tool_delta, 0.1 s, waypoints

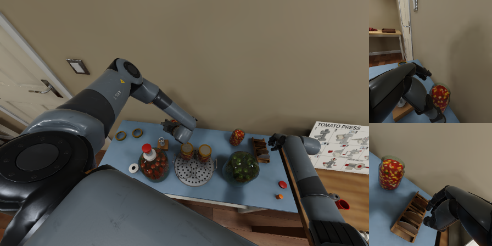R 515 708 359, -1 100 -5, 16 5 99, 15, tips 17 31 124, 25 62 124, 6 62 125, -13 40 67. L -65 670 495, 20 76 62, 95 0 -30, 96, tips 17 12 122, 29 -104 124, 6 -105 124, -13 -40 66. Base. Head 25 53. Camera 833, 0 80 60, 100 0 0

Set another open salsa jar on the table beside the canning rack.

R506503515500500500501t500500500i500501500m500500500r500500499 L493494514t500500500i500499500m500499500r500500500 B500500500 E499500
